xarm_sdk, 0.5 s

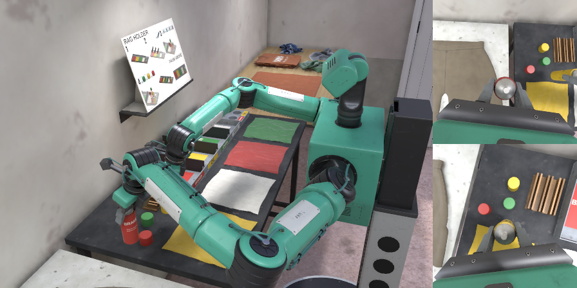R 614 213 157, 31 14 -94, 42 -91 0, 44. L 585 472 251, 41 -8 -91, -17 -99 1, 44. Base. Camera 25 1179 922, 33 -82 -47, -93 -36 -3
right.set_servo_cartesian([613.9, 213.4, 156.6, 180.0, -20.2, 24.9])
right.set_gripper_position(339)
left.set_servo_cartesian([585.4, 472.1, 251.4, 179.5, -24.5, -9.3])
left.set_gripper_position(340)
base.move(0.0, 0.0, 0.0)

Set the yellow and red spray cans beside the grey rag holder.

right.set_servo_cartesian([620.4, 127.4, 193.9, 179.9, -20.2, 20.5])
right.set_gripper_position(312)
left.set_servo_cartesian([585.4, 471.7, 252.1, 179.5, -24.5, -9.3])
left.set_gripper_position(312)
base.move(0.0, 0.1, 0.0)
